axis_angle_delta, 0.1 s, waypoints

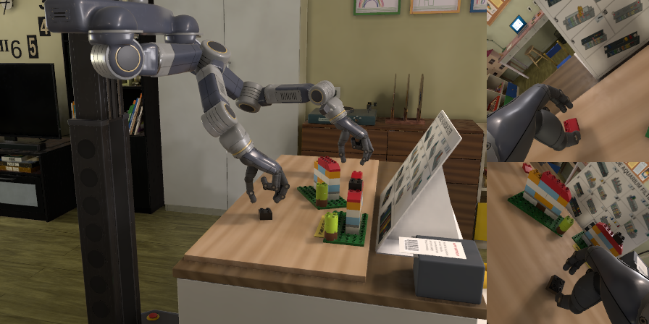R 437 -140 69, 0 0 -100, 92 38 0, 43, tips 15 17 124, 23 75 125, 6 75 125, -10 40 66, -22 39 59. L 630 259 86, -2 1 -100, -100 5 2, 43, tips 15 -17 125, 23 -75 126, 6 -76 125, -10 -41 65, -21 -39 59. Base. Camera 716 -1287 456, -27 93 -24, 96 28 -1

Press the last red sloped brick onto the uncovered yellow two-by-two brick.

right position: 0.0 0.0 0.0; thumb: 0.0 -0.1 0.0; index: 0.0 0.0 0.0; middle: 0.0 0.0 0.0; ring: 0.0 0.0 0.0; little: 0.0 0.0 0.0
left position: 1.5 3.5 -2.0; rotation: -0.05 -0.13 -0.99 5.6; gripper: 4.3; thumb: 0.0 0.0 -0.1; index: 0.0 0.0 0.0; middle: 0.0 0.0 0.0; ring: 0.0 0.0 0.0; little: 0.0 0.0 -0.1
base: 0.0 0.0 0.0
